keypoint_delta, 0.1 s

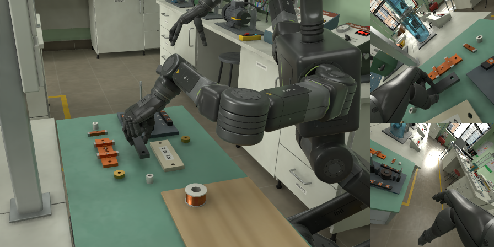R 20 338 1425, 0 100 0, -100 0 0, 96, tips 15 -12 123, 21 106 124, 4 106 125, -13 107 122, -28 104 102. L -118 500 961, -2 100 -1, 94 2 33, 10, tips 15 -31 124, 16 -66 125, 6 -45 63, -10 -43 56, -22 -42 50. Base. Camera 556, 1 42 91, 100 -2 0

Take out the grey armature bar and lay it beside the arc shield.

R500500500 L501531498489500497508501504t502480493i503518494m500501500r500500500l501500500 B500500500
